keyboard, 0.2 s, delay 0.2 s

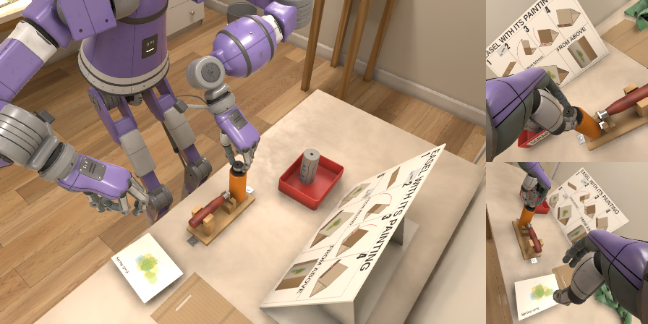R -220 581 418, 0 100 0, 100 0 1, 51, tips 15 14 124, 24 80 125, 7 80 125, -10 40 66. L 2 657 599, 1 100 0, -77 0 64, 8, tips 16 -31 124, 16 -65 125, 7 -44 64, -10 -41 57. Base. Camera 803, 1 74 68, 100 -2 0

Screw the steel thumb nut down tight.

R> x1 L> w1 e22 x8 ring -1 -2 -1
